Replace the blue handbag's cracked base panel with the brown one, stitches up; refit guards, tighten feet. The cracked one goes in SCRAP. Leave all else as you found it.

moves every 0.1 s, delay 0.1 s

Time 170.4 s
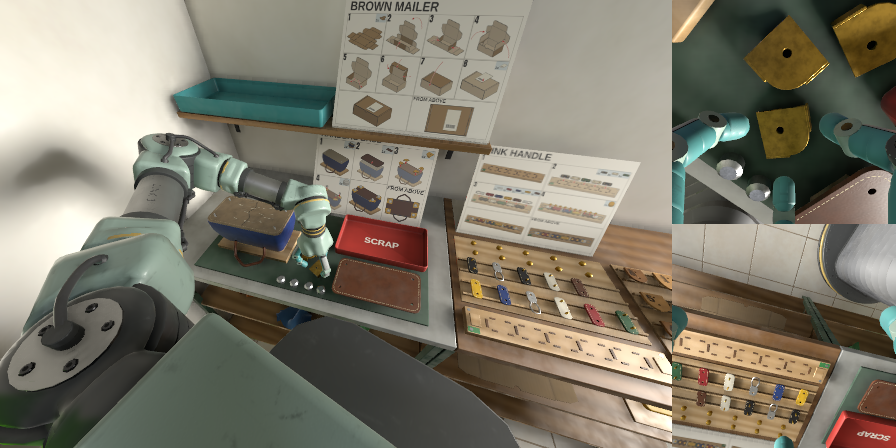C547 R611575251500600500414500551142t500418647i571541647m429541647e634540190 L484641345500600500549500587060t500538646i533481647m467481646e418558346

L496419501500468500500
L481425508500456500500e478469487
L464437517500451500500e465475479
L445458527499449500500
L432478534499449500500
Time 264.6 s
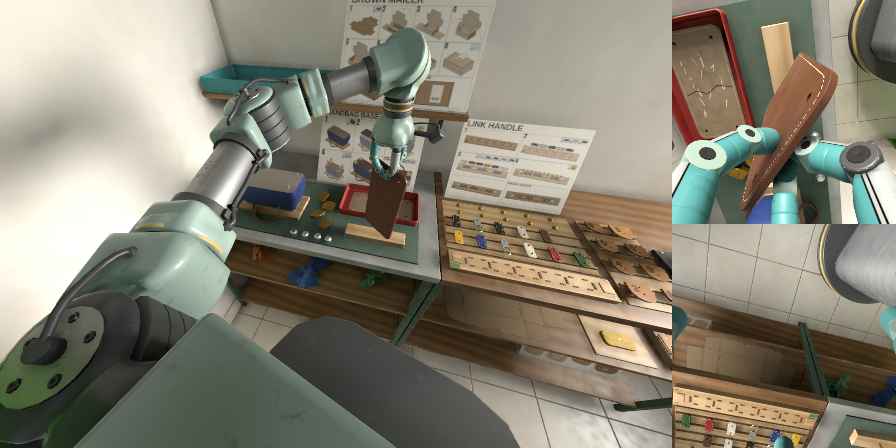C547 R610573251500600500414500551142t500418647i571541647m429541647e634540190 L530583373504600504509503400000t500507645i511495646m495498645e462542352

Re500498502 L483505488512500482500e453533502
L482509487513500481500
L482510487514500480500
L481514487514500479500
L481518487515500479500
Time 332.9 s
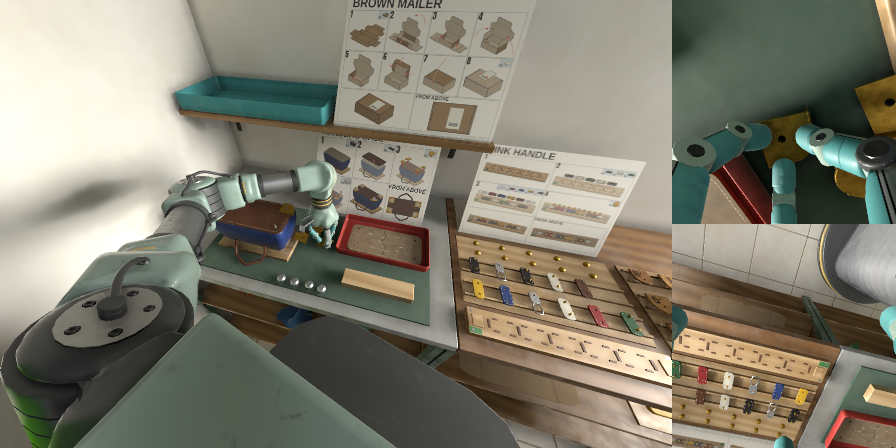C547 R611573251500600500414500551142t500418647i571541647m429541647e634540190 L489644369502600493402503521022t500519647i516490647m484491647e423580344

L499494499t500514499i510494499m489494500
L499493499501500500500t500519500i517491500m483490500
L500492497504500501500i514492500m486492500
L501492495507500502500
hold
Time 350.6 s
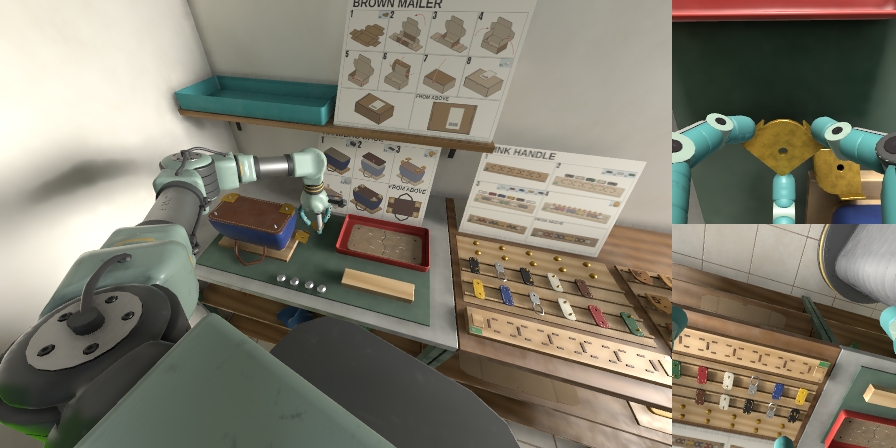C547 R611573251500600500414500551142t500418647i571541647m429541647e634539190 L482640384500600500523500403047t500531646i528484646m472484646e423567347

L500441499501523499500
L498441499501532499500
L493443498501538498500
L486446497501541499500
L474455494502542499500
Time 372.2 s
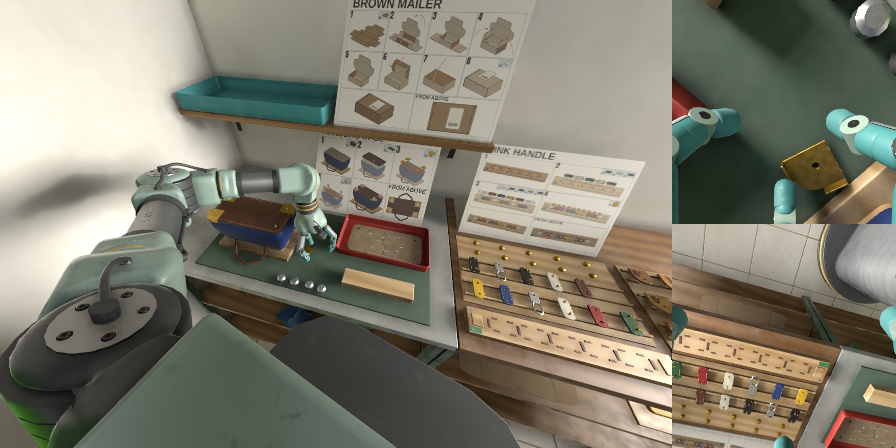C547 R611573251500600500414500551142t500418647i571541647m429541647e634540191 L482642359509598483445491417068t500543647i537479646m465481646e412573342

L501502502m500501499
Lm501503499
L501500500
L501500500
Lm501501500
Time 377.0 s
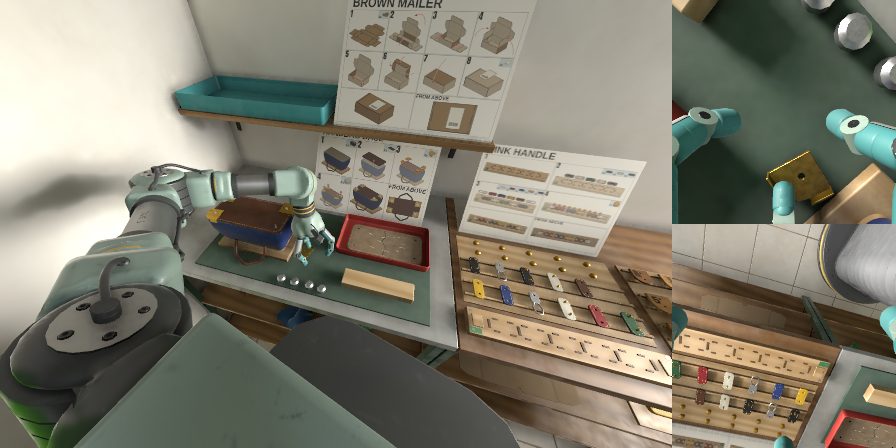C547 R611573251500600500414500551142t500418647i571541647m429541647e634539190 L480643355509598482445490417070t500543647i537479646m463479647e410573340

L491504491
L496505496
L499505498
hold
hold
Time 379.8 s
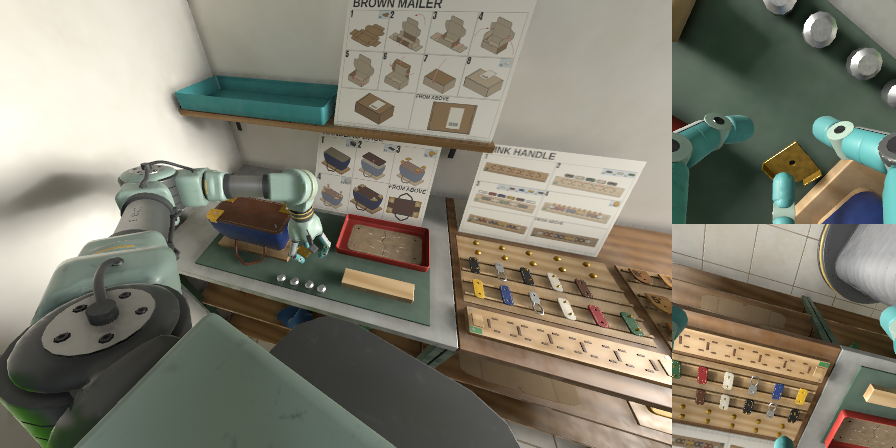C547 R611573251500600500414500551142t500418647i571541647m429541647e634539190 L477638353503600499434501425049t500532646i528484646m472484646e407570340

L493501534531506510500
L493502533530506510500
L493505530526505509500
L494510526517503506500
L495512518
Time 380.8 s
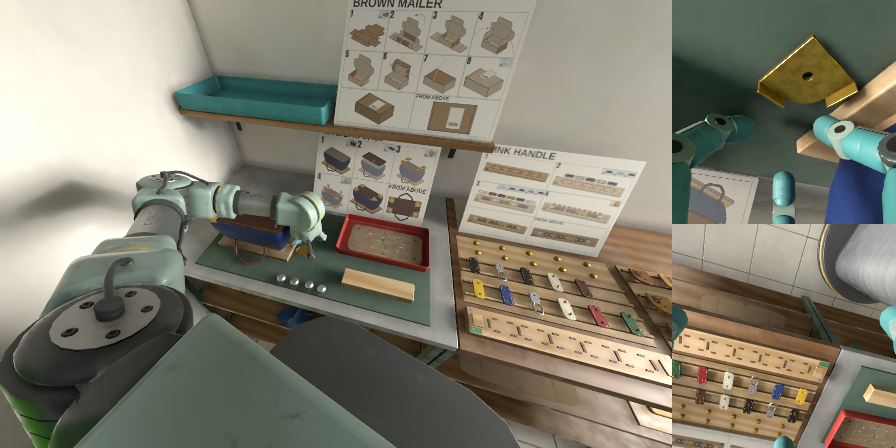C547 R611573251500600500414500551142t500418647i571541647m429541647e634539190 L474642373490588546425524439049t500533647i528483647m472484647e411576340

L499504499
L499508498
L498508495499500500500
L498505491498500500500
L497501488497500499500
L496500486497500499500
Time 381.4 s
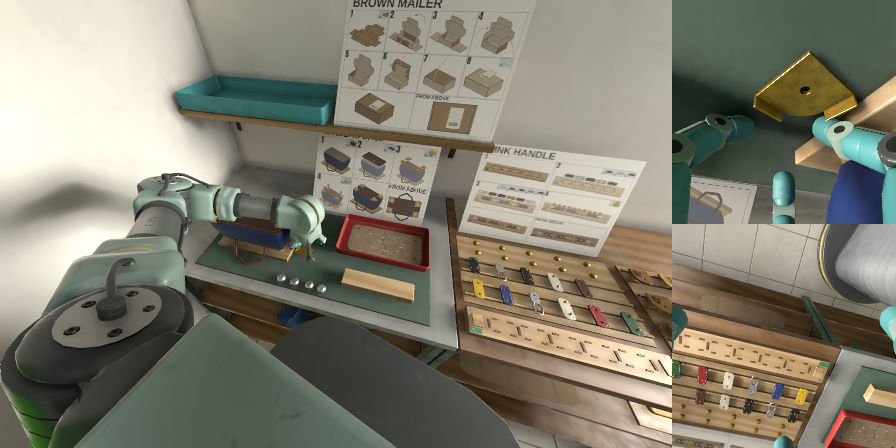C547 R611573251500600500414500551142t500418647i571541647m429541647e634539190 L473645372490589545425523438048t500532647i528483647m472484647e411577340

L497500485496498499500
L499500485495497499500i501501499
L501500484494496498500t500502500
L502499484494496498500i501501500
L504499484494496498500t500503501
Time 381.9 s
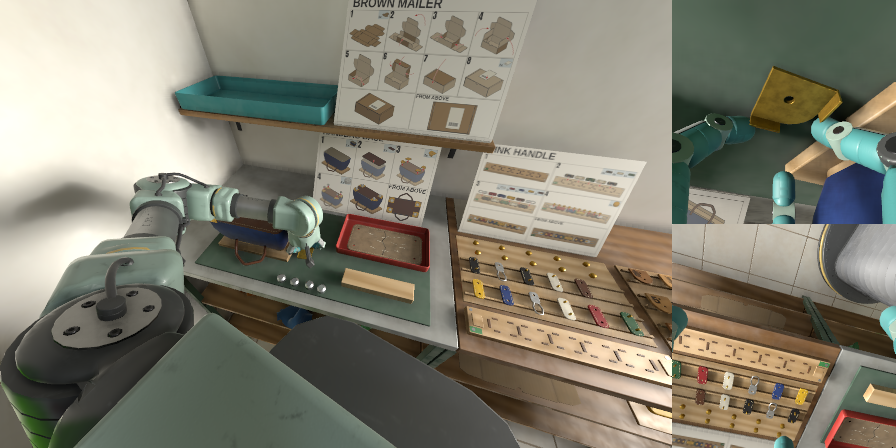C547 R611573251500600500414500551142t500418647i571541647m429541647e634539190 L473645366490591539427520435048t500531646i528484646m472484647e410576339

L506499484494496498500
L508500485494496498500
L510500485494496498500
L510500485494497498500
L509500485494497498500
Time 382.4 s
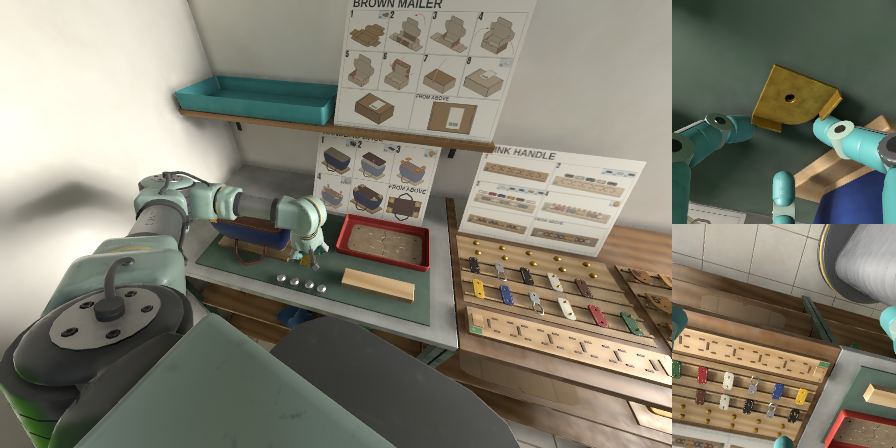C547 R611573251500600500414500551142t500418647i571541647m429541647e635539190 L475645360491595531431517430049t500533647i528484647m472484647e411576340

L507500489
hold
hold
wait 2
L497499501499496499500
L495499502498493499500
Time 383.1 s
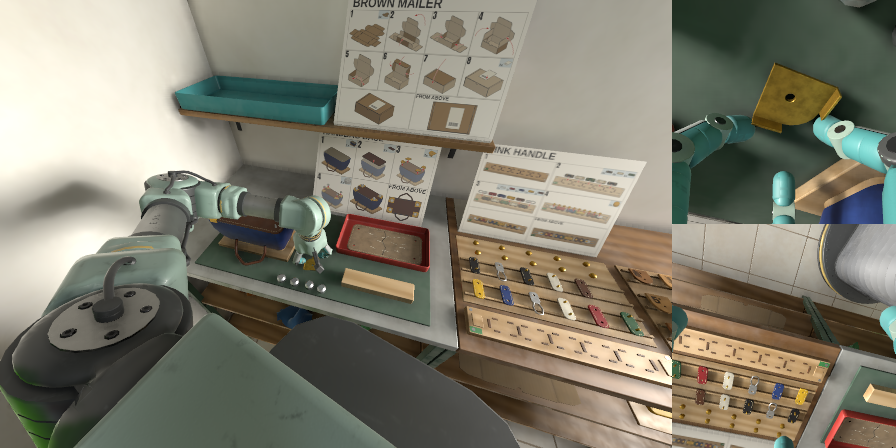C547 R611573251500600500414500551142t500418647i571541647m429541647e634539190 L478645357491596527433514427049t500533647i528484647m472484647e414576341

L492499501497486498500
L490499498497481498500
L489499495497476498500
L489499493498476499500t500501500
L494499492498482499500
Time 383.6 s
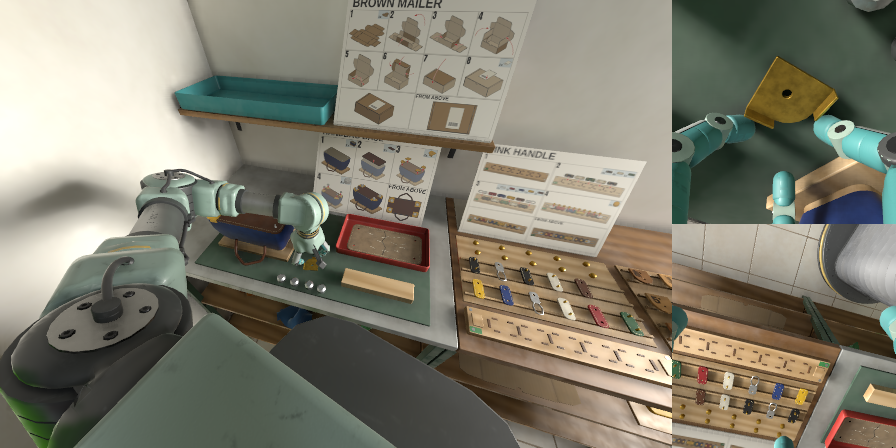C547 R611573251500600500414500551142t500418647i571541647m429541647e634539190 L475645357489597521447512416049t500533647i528484647m472484647e412575341

L501499490498491499500
L509499490498500498500
L514499490498505498500t500499500
L517499490498507498500
L518499490498508499500
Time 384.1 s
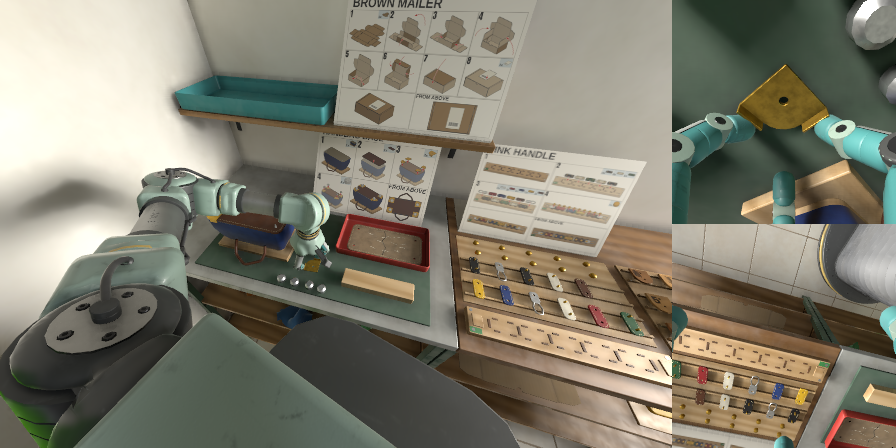C547 R611573251500600500414500551142t500418647i571541647m429541647e634539190 L476646353488598517459511409050t500534647i528484647m472484647e413575342

L518499490498508499500
L518499491498509499500
L516499491499509499500
L516499492499509499500
L515499492499509499500
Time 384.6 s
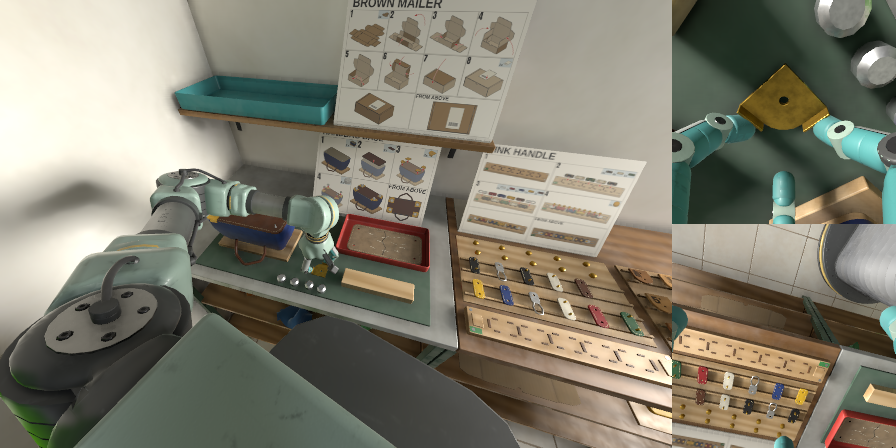C547 R611573251500600500414500551142t500418647i571541647m429541647e634539190 L483646350491598515449509414049t500533647i528484647m472484647e418576343

L514499493499509499500
L513499494499508499500
L513499495499507499500
L512499495500506500500
L511499495500505500500
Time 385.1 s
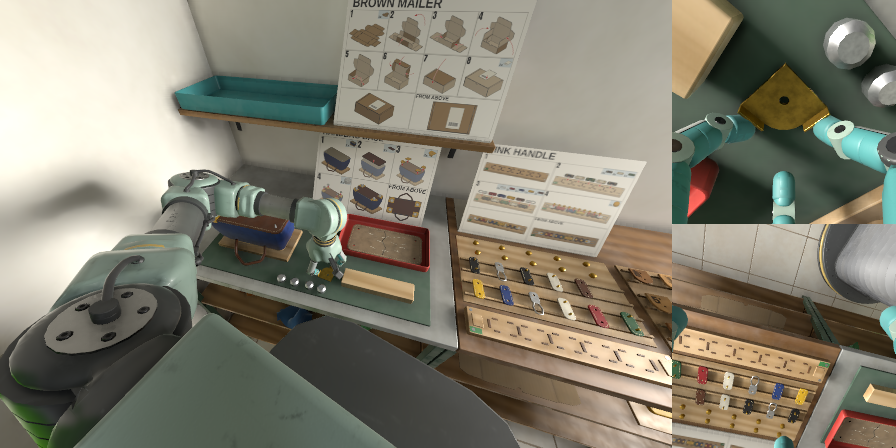C547 R611573251500600500414500551142t500418647i571541647m429541647e634539190 L489646347494599515440508421049t500533647i528484647m472484647e423578345

hold
hold
L501499499
hold
hold
hold
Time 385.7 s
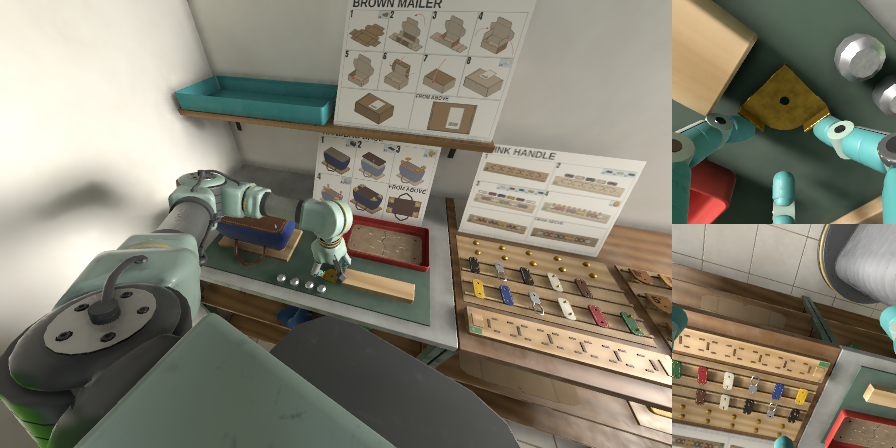C547 R611573251500600500414500551142t500418647i571541647m429541647e634539190 L492646346494599515436508423049t500533647i528484647m472484647e426578346

L501499497499500499500
L501499495498499498500
L500498495499495493500
L496497496501491488500
L494496498503487484500
L492495499503484482500
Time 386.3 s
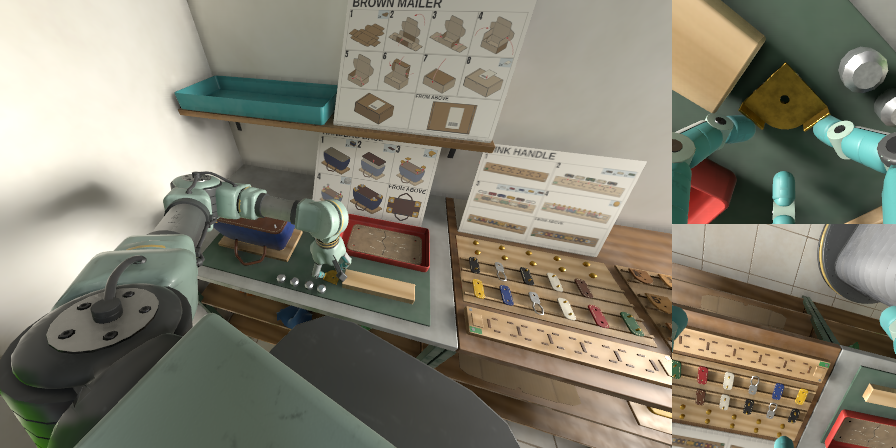C547 R611573251500600500414500551142t500418647i571541647m429541647e634539190 L492646345501599514441512420049t500533647i528484647m472484647e423579344

L494496499503483484500
L496497499501481487500
L498498498500481490500
L499498498500481492500
L500498498500486494500
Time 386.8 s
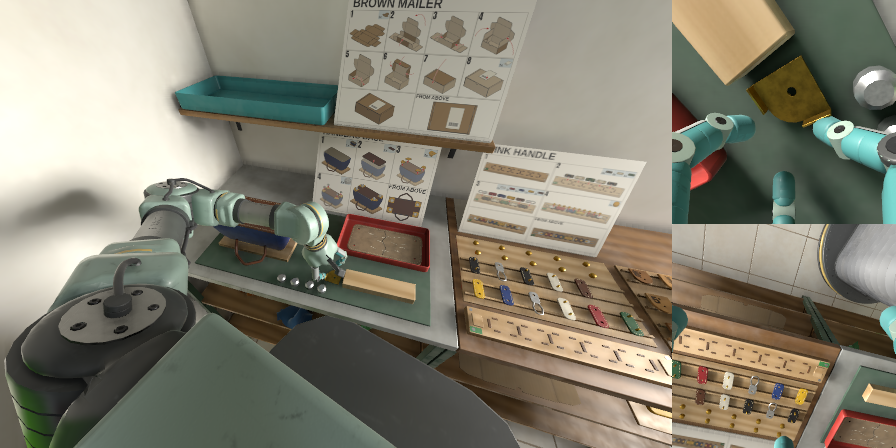C547 R611573251500600500414500551142t500418647i571541647m429541647e635539190 L491645345516597519466523409049t500533647i528484647m472484647e412580340

L502498498
L503499498
L504499497
hold
hold
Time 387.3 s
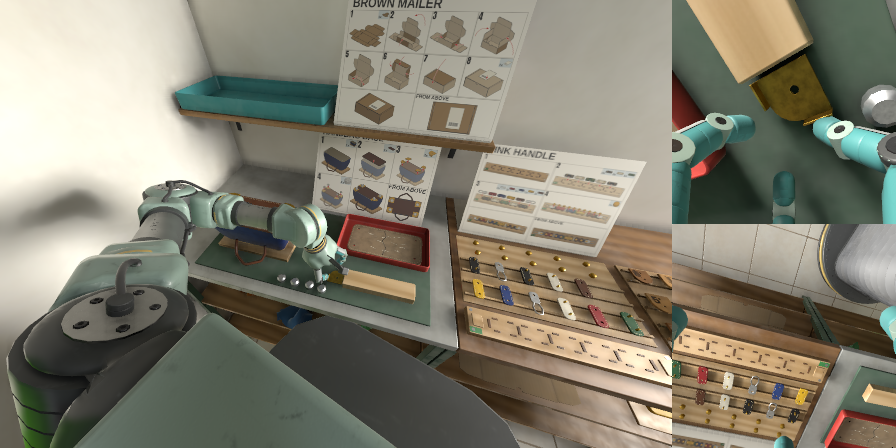C547 R611573251500600500414500551142t500418647i571541647m429541647e634539190 L492644344518596521476525406049t500533647i528484647m472484647e412581339

hold
hold
L501499499
hold
L502499499
hold
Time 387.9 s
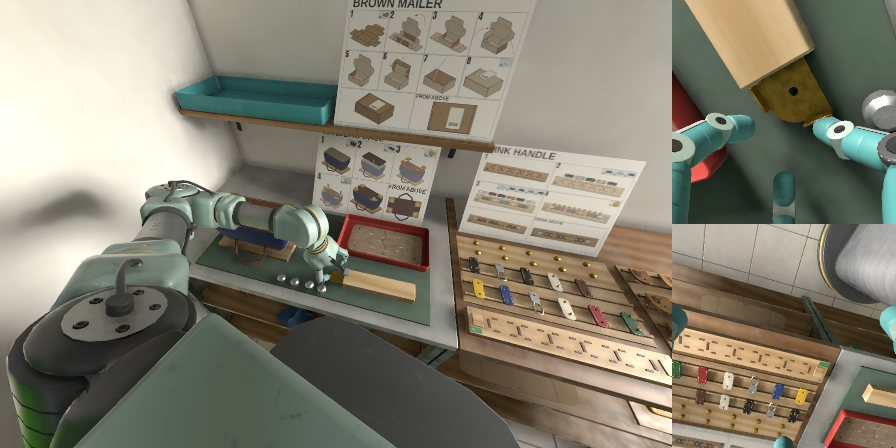C547 R611573251500600500414500551142t500418647i571541647m429541647e634539190 L493644344518596521476525406049t500533647i528484647m472484647e412581339

hold
hold
L500499499
L501499499
hold
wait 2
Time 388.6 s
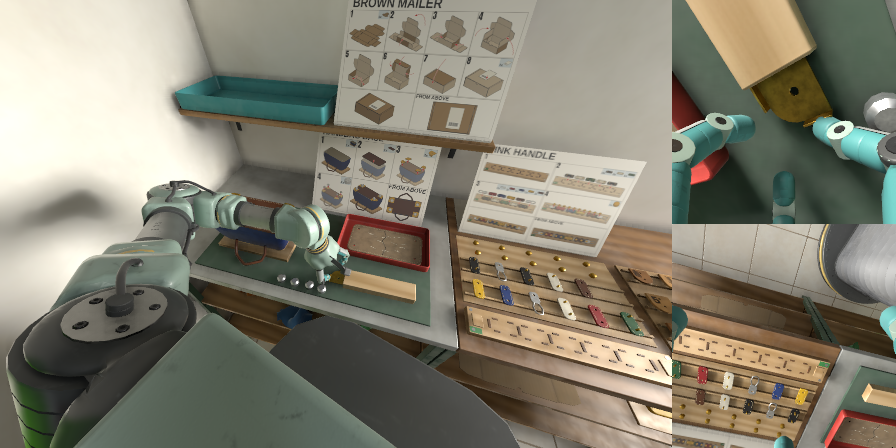C547 R611573251500600500414500551142t500418647i571541647m429541647e635539190 L493644344518596521475525406049t500533647i528484647m472484647e413581340

R493503507500499500500t500504500i497498500m503498500
R485508515500497500500t500512500i490494500m510494500
R475515525500495500500i490494500m510494500
R469519533500493500500t500510499i491495499m509495499
R465522537500492500500t500506500i491495500m509495500 Lt500501499
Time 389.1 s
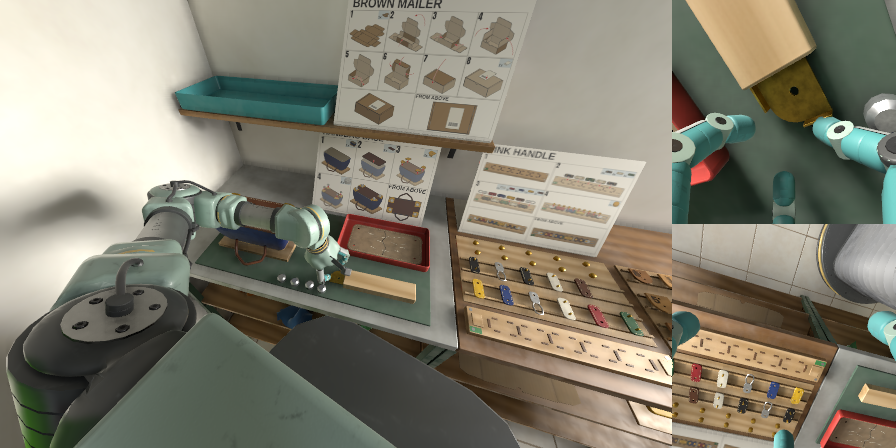C547 R607575255500600500413500549127t500428647i562536647m438536647e635540195 L493644344518596521475525406049t500533647i528484647m472484647e413581340

R463523539500492500500t500505500i490495500m510495500
R462524539501492500500t500505500i490494500m510494500
R462524539501492500500t500506500i490494500m510494500
R462524539501492500500t500508500i490494500m510494500
R462523538500492501500t500508500i490494500m510494500
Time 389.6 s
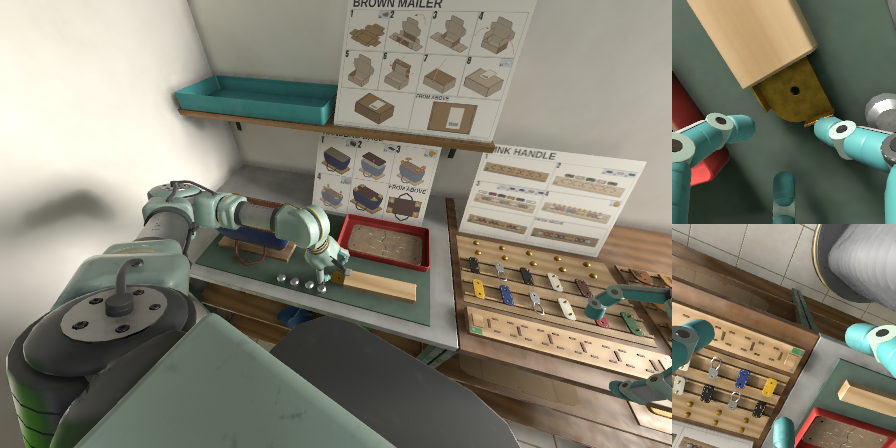C547 R592586272501600500408501539096t500439647i546527647m454527647e635544222 L493645344518596521475525406049t500533646i528484647m472484647e413581339

R462523539500492501500t500509500i490494500m510494500 Lt500500501
R463523539500492501500t500509500i490494500m510494500
R463524539501492500500t500509500i489494500m511494500 Lt500499501
R463524539501492500500t500511500i489494500m511494500
R463524538501492500500t500512500i489494500m511494500
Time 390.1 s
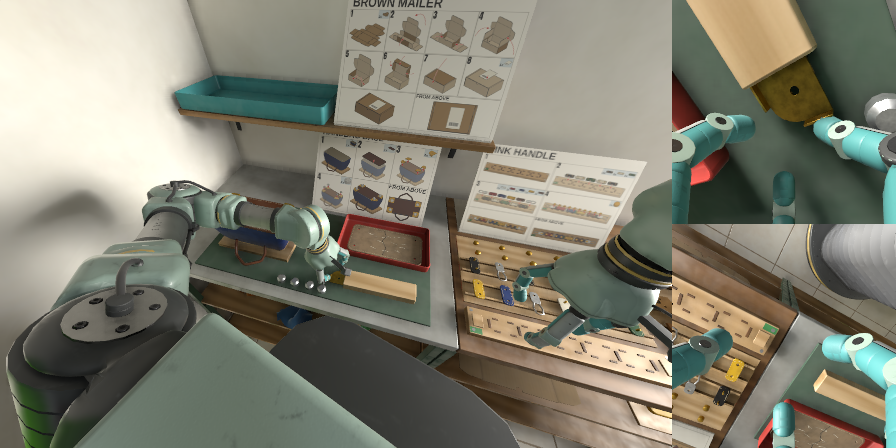C547 R579594286500600499404500529067t500452647i533519647m467519647e630548240 L493645344518596520475525406049t500533647i528484647m472484647e413581339

R463523539501492500500t500512500i489494500m511494500
R463524539501492500500t500512500i495497500m505497500
R463523539501492500500t500512500i495497500m505497500
R463524538501492500500t500512500
R463524538500492500500t500508497i487492494m513492494
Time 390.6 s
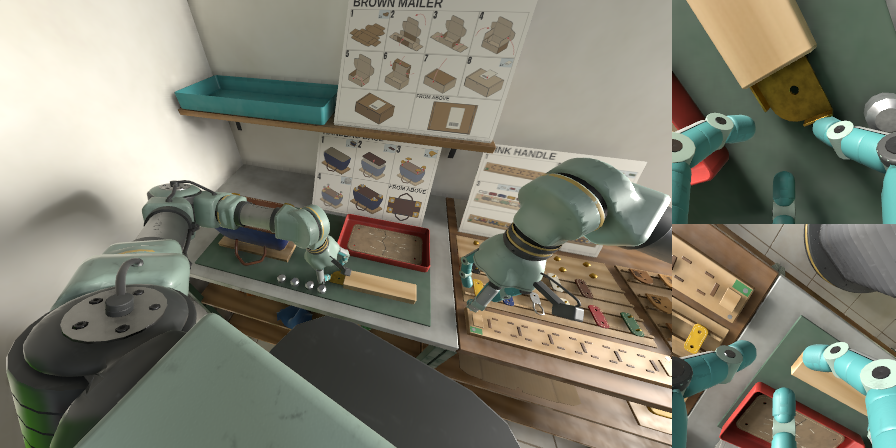C547 R565604302500600500402500519035t500471647i521512647m479512647e620554259 L493644344518596520476524406049t500533647i528484647m472484647e413581339

R464525538500492500500t500503500i499499500m501499500
R465527537500492500500t500508497i490494495m510494495
R468532534501492500500t500518493i482490489m518490489
R472538529501492500500t500501500i501501500m499500500
R479545522501493500500t500493503i511506505m489506505 Lt500500499
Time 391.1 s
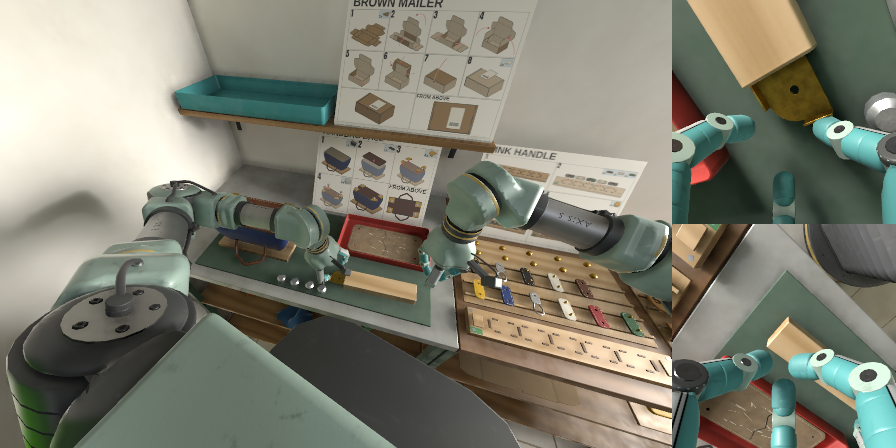C547 R551615317500600499400501508005t500486643i507504641m493504641e606559274 L493644343518596520476524406049t500533647i528484647m472484647e413581339

R486548515
R492544508t500496502
R496535502501499501500
R499522499 Lt500500501
hold
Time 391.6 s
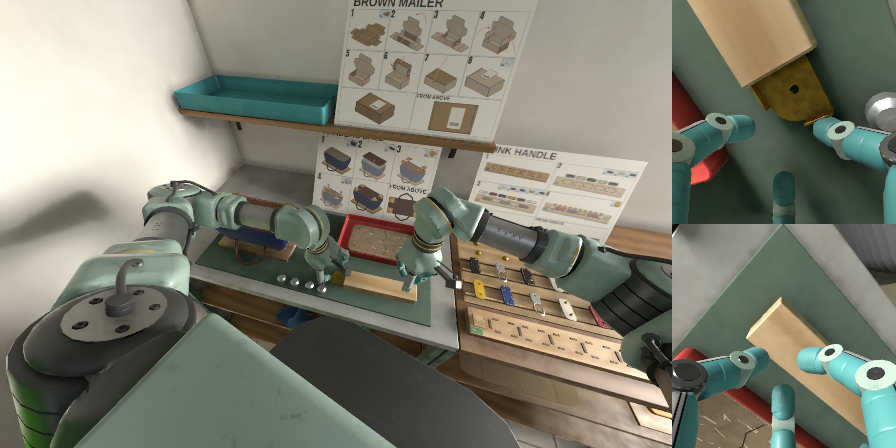C547 R545633324500600500400500501025t500479646i518510646m482510646e598572278 L493645343518596520476525406049t500533646i528484647m472484647e413581339

hold
hold
Lt500501500
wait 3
R502498498
hold
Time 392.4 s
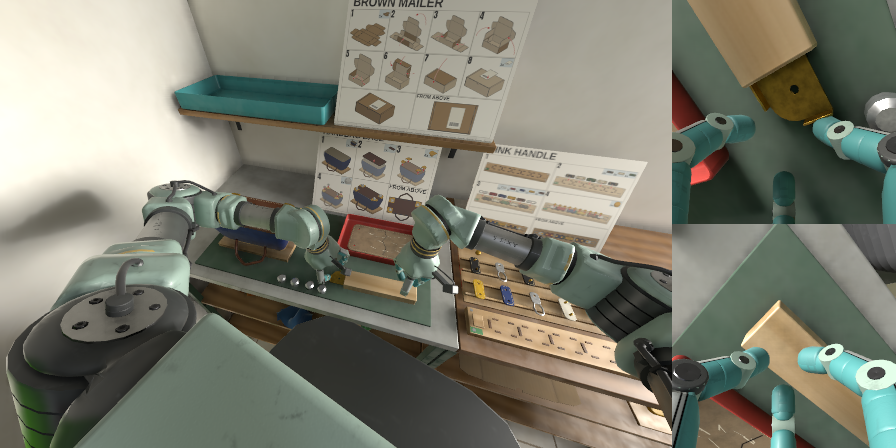C547 R545635324500600500400500501025t500479647i518510646m482510646e598572278 L493645343518596520476525406049t500532647i528484647m472484647e413581339

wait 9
Lt500501500
hold
hold
hold
hold
hold
hold
hold
hold
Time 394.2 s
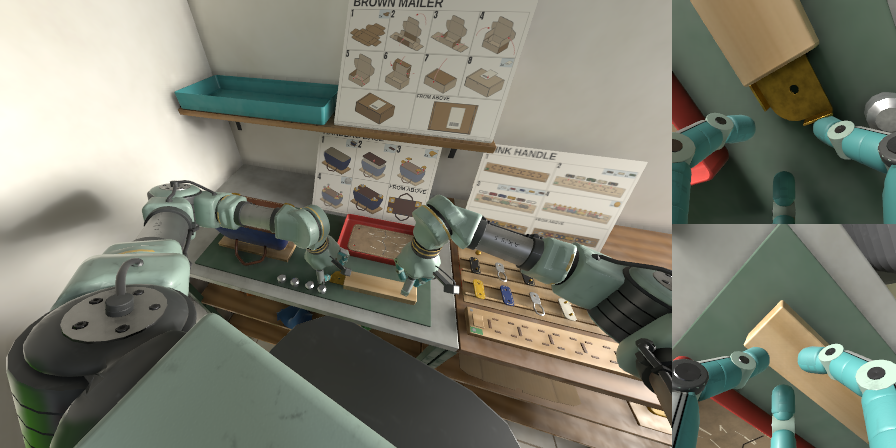C547 R545635324500600500400500501025t500479647i518510646m482510646e599572278 L493645343518596520476525406049t500533647i528484647m472484647e413581339

hold
hold
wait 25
R501500499
R500505498 Lt500500499
R500511497
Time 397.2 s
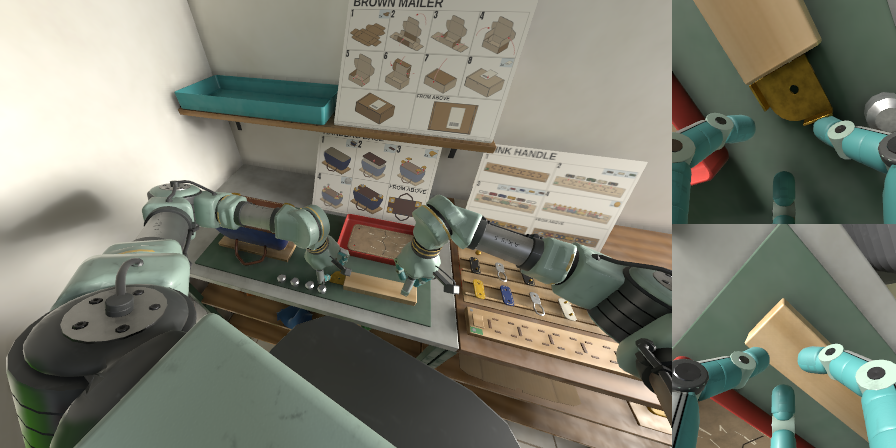C547 R545635324500600500400500501025t500479647i518510646m482510646e599573278 L493645343518596520476525406049t500533647i528484647m472484647e413581339

R500513497 Lt500499500
R500512498 Lt500500501
R500509498
R500507499
hold
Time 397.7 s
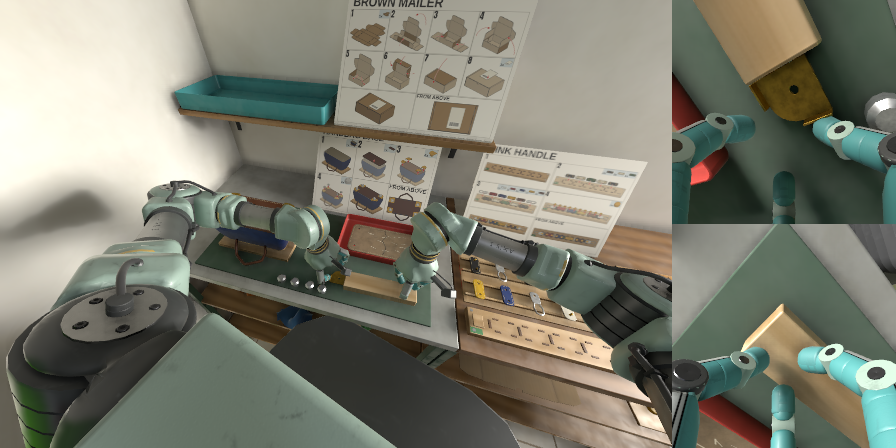C547 R545640323500600500400500501025t500479647i518510646m482510646e598575277 L493645343518596520476525406049t500532647i528484647m472484647e413581339

hold
hold
R501503498
hold
R501504498
Ri500501501
Rt500499501m500501501
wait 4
Ri501501501
Rt500498501
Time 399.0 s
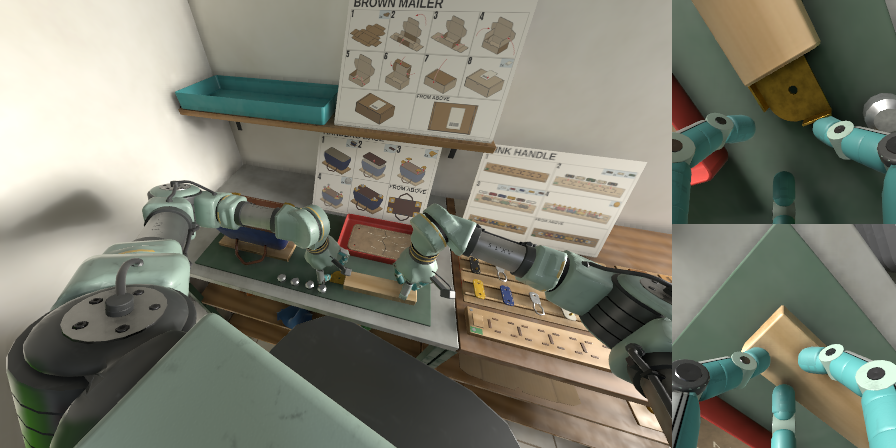C547 R546641324500600500400500501025t500480647i518510646m482510647e598576277 L493645344518596520476525406049t500533647i528484647m472484647e414581339

hold
L501499499
L502499498
hold
Rm499501500
Rt500497500
hold
Rt500497501
Lt500501500
Rt500499500i499500500m501501500
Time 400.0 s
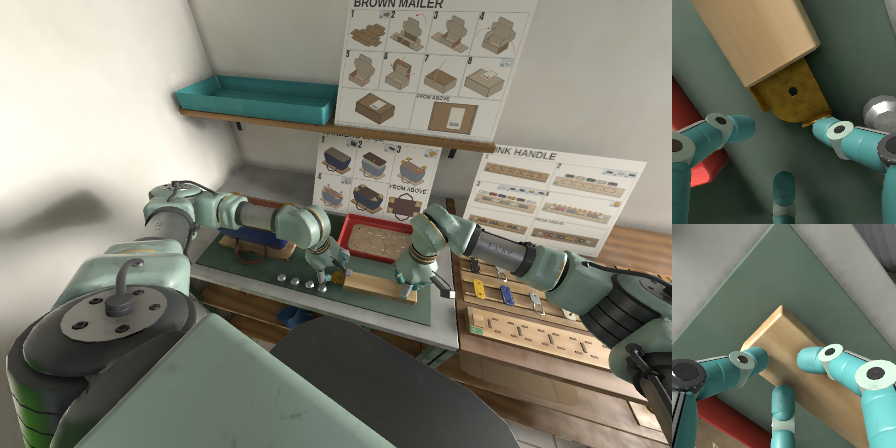C547 R546641324500600500400500501026t500479646i518510646m482510646e598576277 L494645343518596520476525406048t500532647i528484647m472484647e414581339

Rt500505498i493496497m507496497
Rt500509496i488493494m512493494
R500503498t500512495i486492492m514492492
R499502498500500500500t500496503i506504503m494503503
Rt500490505
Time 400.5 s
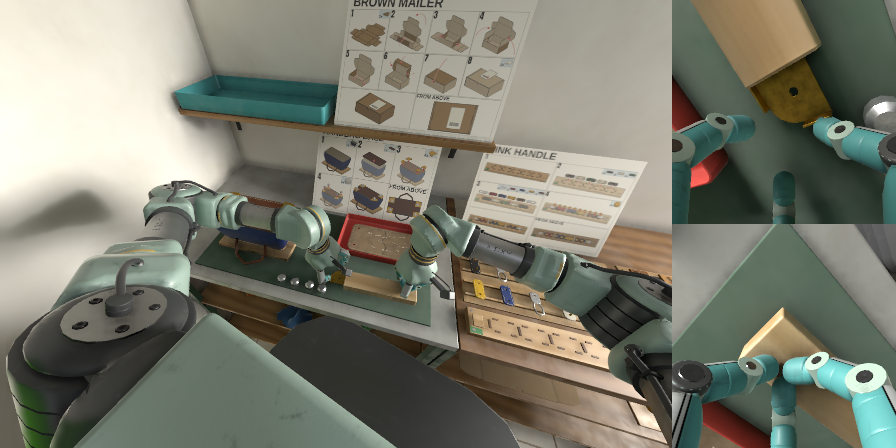C547 R546642324500600500400500501002t500488642i507503640m493504640e598576277 L494645343518596520475524406049t500533647i528484647m472484647e414581339

Rt500487506
Rt500488505i507504503m494504503
Rt500490504i506503502m495503502
R502503498t500490504i505503502m496503502
Rm496503502
Ri504503502
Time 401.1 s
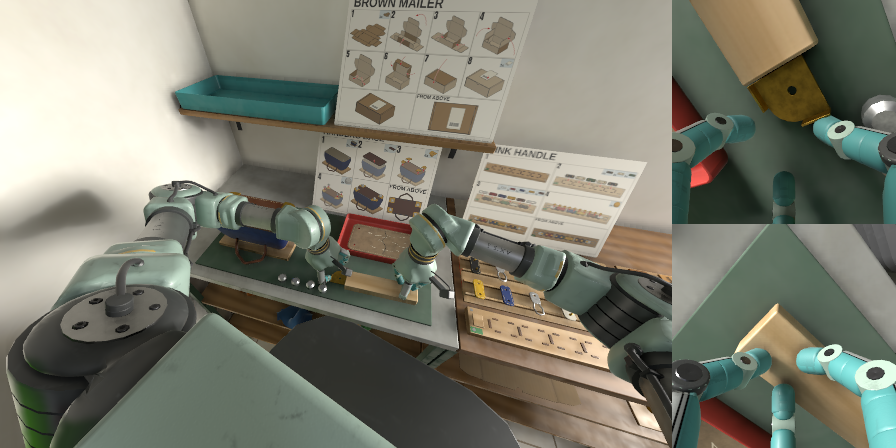C547 R545641324500600500400500501024t500480646i518510646m482510646e598576278 L494645343518596520476525406049t500533647i528484647m472484647e414581339

Rt500491503
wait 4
Rm498503501
Rt500493502i502502501
hold
Rm498502501 Lt500499500
Rt500494502
Rt500495502m499502501
Ri501502501 Lt500501500
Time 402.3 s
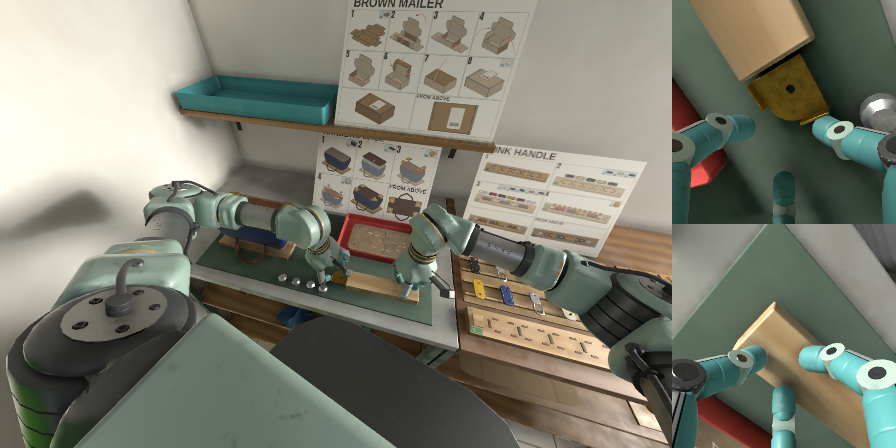C547 R545641324500600500400500501028t500477647i519511647m481511647e598576278 L494645343518596521476525406048t500532646i528484647m472484647e414581339

L501498499t500501500
Rt500496501 L503498499
Rm499501500
hold
Rt500497501
Ri500502501
Rt500498501
hold
R501503498m500501500
R501498498t500499501
R501492498
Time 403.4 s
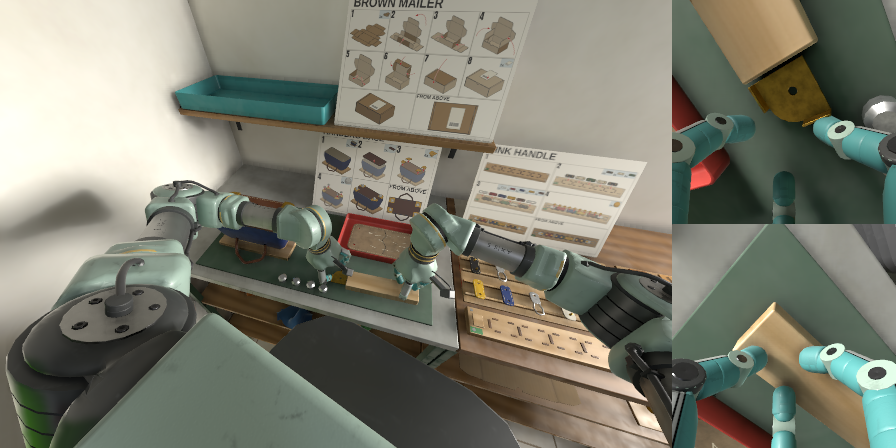C547 R545641324500600500400500501028t500477647i519511647m481511647e598576278 L494644343518596521476525406049t500533647i528484647m472484647e415581340

R500487498m501499500
R500484498t500501500
R500487498t500502499i500499499 L500498498
R500492498t500502499
Ri500498499
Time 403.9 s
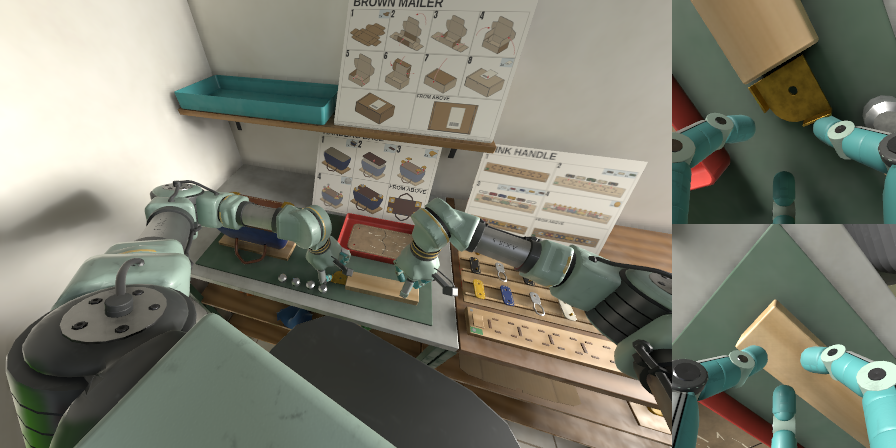C547 R545637323500600500400500501027t500478647i519512647m482511647e599573278 L494644343518596521476525406049t500533647i528484647m472484647e414581339

Ri500499500
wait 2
R509498496500504500500
R517498493500508500500
R526499490500512500500
R529499488500514500500
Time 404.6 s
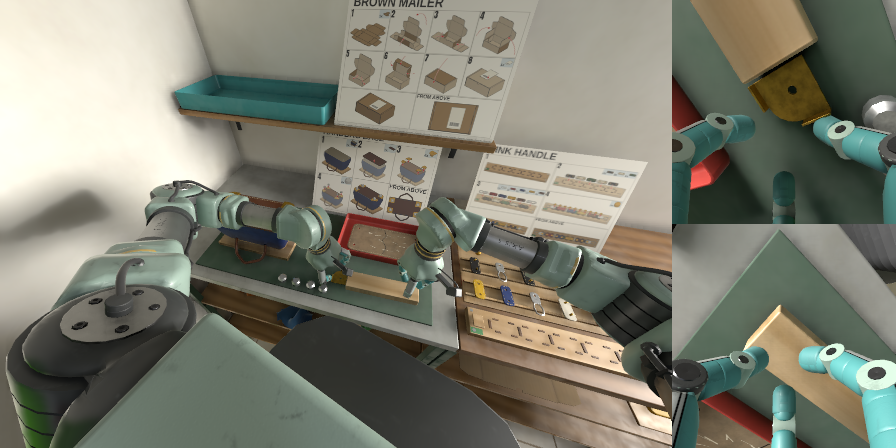C547 R549636322500600500400500508026t500478647i519511647m482511647e602573275 L494644343518596520476525406049t500533647i528484647m472484647e415581339

R530500488500515500500
R529502489500515500500
R523510491500512500500
R516517494500508500500
R506521497
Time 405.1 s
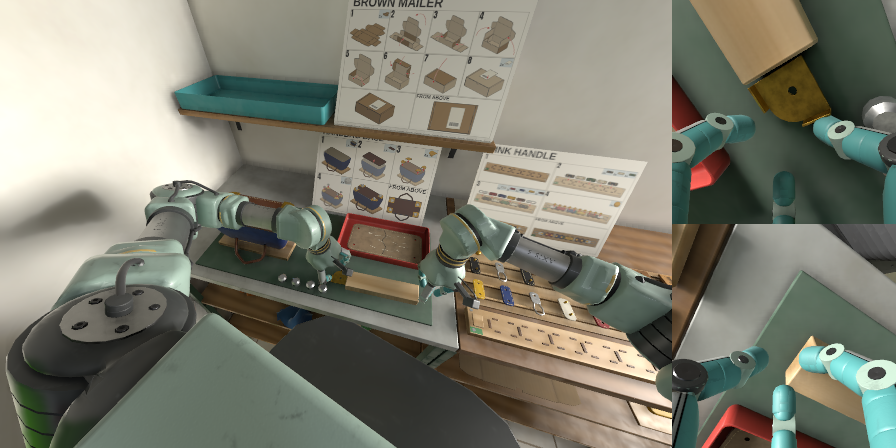C547 R559639319500600500403500525026t500478647i519511647m482511647e608576269 L494644343518596521476525406049t500533647i528484647m472484647e414581340

R498519499
R494513500
R493506500
hold
R497500499
